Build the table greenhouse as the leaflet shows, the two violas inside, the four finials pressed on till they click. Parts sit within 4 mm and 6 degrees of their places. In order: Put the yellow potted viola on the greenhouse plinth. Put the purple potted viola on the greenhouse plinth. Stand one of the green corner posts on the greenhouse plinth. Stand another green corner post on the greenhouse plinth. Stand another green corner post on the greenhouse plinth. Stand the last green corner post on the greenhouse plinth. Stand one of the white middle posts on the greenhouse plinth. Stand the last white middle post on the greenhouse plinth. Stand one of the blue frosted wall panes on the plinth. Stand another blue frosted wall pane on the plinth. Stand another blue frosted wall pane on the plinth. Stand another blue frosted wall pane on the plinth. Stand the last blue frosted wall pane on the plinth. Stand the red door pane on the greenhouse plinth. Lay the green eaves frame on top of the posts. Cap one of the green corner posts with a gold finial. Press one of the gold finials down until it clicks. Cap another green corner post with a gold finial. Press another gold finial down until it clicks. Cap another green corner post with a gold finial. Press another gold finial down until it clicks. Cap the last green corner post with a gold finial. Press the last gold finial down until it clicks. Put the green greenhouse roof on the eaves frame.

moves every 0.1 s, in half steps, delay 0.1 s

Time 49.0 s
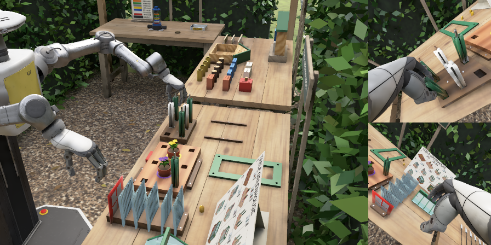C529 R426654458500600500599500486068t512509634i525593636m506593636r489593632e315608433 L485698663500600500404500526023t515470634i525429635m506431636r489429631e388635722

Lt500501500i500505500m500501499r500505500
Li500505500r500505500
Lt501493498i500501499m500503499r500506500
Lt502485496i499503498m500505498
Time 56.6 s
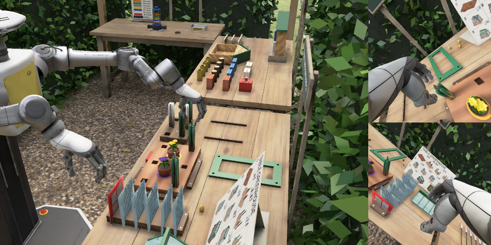C529 R426655457500600500599500486068t512509634i525593636m506593636r489593632e315607433 L503677591501600503403500524042t514478634i525421635m507420636r489420631e426638669

L467486607496502501500
L466494612
L468500605497502503500
L470504595
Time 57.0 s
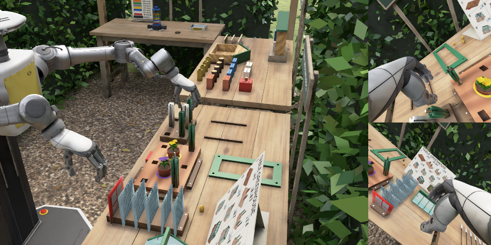C529 R426654458500600500599500486068t512509634i525593636m506593636r489593632e315608433 L498675610501600501403501525042t514478634i525421635m507420636r489420631e420636685

L477510570499502501500
L484512544
L492510521
L497504508
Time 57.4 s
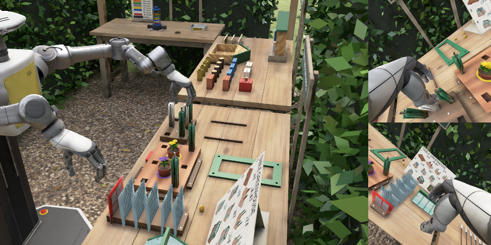C529 R426654458500600500599500486068t512509634i525593636m506593636r489593632e315608433 L493677622501600500403501526042t514478634i525421635m507420636r489420631e412637699

hold
hold
L497508503
L497524503499502501500
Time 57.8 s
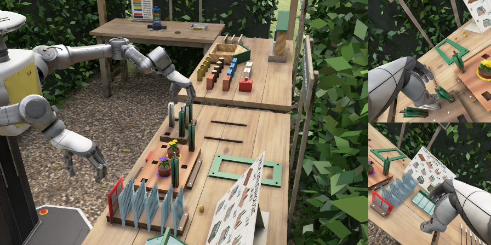C529 R426655458500600500599500486068t512509634i525593636m506593636r489593632e315608433 L493678622501600500403500526042t514478634i525421635m507420636r489420631e412637699

L497550503
L499566501t500497500i500502500m500502500r500502500
L499572501t501494500i500505500m500506500r500505500e499532496
L497564500500500500500r500505500e500532492
